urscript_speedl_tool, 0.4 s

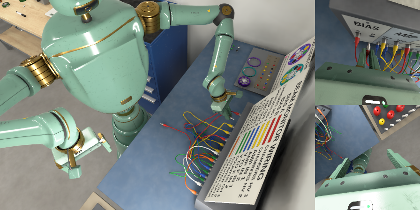R -273 588 216, 0 100 0, -83 0 -55, 110. L 239 865 501, 38 88 -27, -58 1 -82, 11. Base. Camera 993, -9 82 56, 99 11 0

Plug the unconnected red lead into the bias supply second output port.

speedl(in_tool([0.000, 0.000, 0.000, 0.00, 0.00, 0.00]), a=5) # right
rq_move(0) # right
speedl(in_tool([0.023, 0.006, 0.007, 0.00, 0.00, -0.01]), a=5) # left
rq_move(255) # left
set_base([0.000, 0.000, 0.000])
